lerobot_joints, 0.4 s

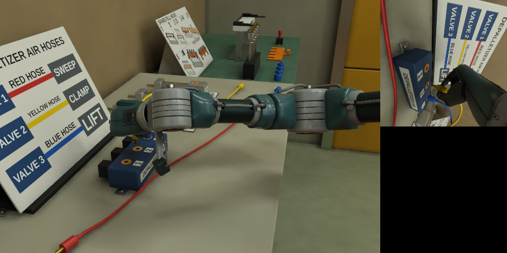R joints 64 38 -56 80 4 -86 5, 699 -360 949, 3 -84 -54, 100 4 -1, 5, tips 17 33 124, 15 61 125, 7 45 62, -10 43 56, -22 42 51. Torso joints 622. Base. Camera 484 447 1332, 10 -91 -41, -99 -10 -1
{"j1.pos": 63.9, "j2.pos": 38.5, "j3.pos": -56.5, "j4.pos": 80.5, "j5.pos": 3.8, "j6.pos": -86.0, "j7.pos": 5.4, "grip.pos": 5, "thumb_x.pos": 17.0, "thumb_y.pos": 33.2, "thumb_z.pos": 123.9, "index_x.pos": 15.5, "index_y.pos": 60.6, "index_z.pos": 125.2, "middle_x.pos": 6.9, "middle_y.pos": 45.2, "middle_z.pos": 62.1, "ring_x.pos": -10.1, "ring_y.pos": 42.8, "ring_z.pos": 56.0, "little_x.pos": -21.9, "little_y.pos": 41.6, "little_z.pos": 50.8, "t1.pos": 621.9, "forward.pos": 0.0, "left.pos": 0.0, "turn_left.pos": 0.0}

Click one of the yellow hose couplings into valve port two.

{"j1.pos": 63.8, "j2.pos": 38.6, "j3.pos": -56.4, "j4.pos": 80.5, "j5.pos": 3.8, "j6.pos": -86.0, "j7.pos": 5.4, "grip.pos": 0, "thumb_x.pos": 17.4, "thumb_y.pos": 45.9, "thumb_z.pos": 119.9, "index_x.pos": 17.6, "index_y.pos": 47.4, "index_z.pos": 120.5, "middle_x.pos": 6.9, "middle_y.pos": 45.2, "middle_z.pos": 62.0, "ring_x.pos": -10.2, "ring_y.pos": 43.1, "ring_z.pos": 55.8, "little_x.pos": -21.5, "little_y.pos": 41.7, "little_z.pos": 50.8, "t1.pos": 621.9, "forward.pos": 0.0, "left.pos": -0.1, "turn_left.pos": 0.0}
